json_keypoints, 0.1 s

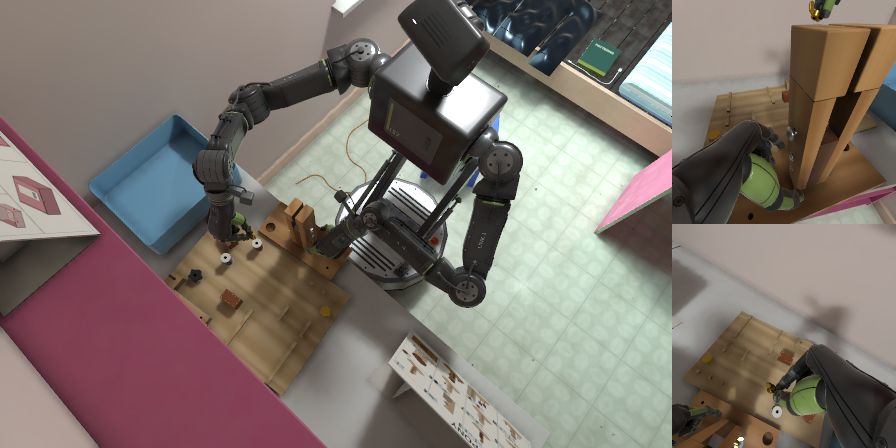R 566 -139 269, -32 27 -91, 95 15 -29, 0, tips 15 39 125, 16 52 126, 6 44 67, -10 42 60, -21 41 54. L 417 -51 86, 7 -57 -82, -99 -13 1, 43, tips 15 -7 124, 16 -87 125, 6 -44 74, -10 -40 66, -21 -39 59. Base. Camera 681 259 1261, -27 -24 -93, -67 74 1
{"right": {"points": [604.0, -170.7, 378.5, 556.6, -140.3, 272.1, 575.5, -137.4, 266.3], "thumb": [14.9, 38.7, 125.0], "index": [16.5, 52.1, 125.7], "middle": [6.4, 44.3, 66.7], "ring": [-10.0, 41.8, 59.6], "little": [-21.2, 40.5, 53.8]}, "left": {"points": [408.6, 17.3, 184.1, 385.7, -55.1, 85.9, 448.2, -47.0, 85.6], "thumb": [15.0, -7.3, 124.5], "index": [15.5, -86.9, 125.5], "middle": [5.7, -43.6, 73.9], "ring": [-10.2, -40.4, 65.9], "little": [-21.2, -39.5, 59.3]}, "base": [0.0, 0.0, 0.000]}

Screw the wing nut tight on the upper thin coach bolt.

{"right": {"points": [595.3, -201.4, 367.0, 541.4, -155.3, 269.6, 560.0, -152.7, 262.7], "thumb": [16.1, 47.3, 122.3], "index": [16.8, 47.5, 124.5], "middle": [6.4, 43.6, 67.7], "ring": [-10.0, 41.8, 59.9], "little": [-20.6, 40.6, 54.2]}, "left": {"points": [408.8, 17.4, 184.3, 385.7, -55.0, 86.2, 448.6, -46.9, 85.8], "thumb": [14.7, -7.1, 124.2], "middle": [5.7, -44.3, 73.3], "ring": [-10.3, -39.9, 65.6], "little": [-20.9, -39.5, 59.3]}}
